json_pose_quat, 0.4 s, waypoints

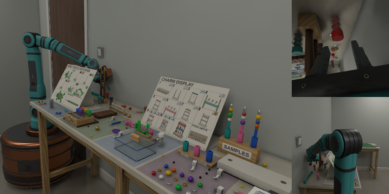R 635 231 893, 64 6 -77, -9 100 0, 44. Base. Camera 1850 -911 1233, -57 79 -23, 80 60 5
{"arm": {"position": [0.635, 0.231, 0.893], "rotation": [0.341, -0.042, 0.939, 0.014], "gripper": 0.044}, "base": [0.000, 0.000, 0.000]}

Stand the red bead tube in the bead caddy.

{"arm": {"position": [0.635, 0.230, 0.855]}}
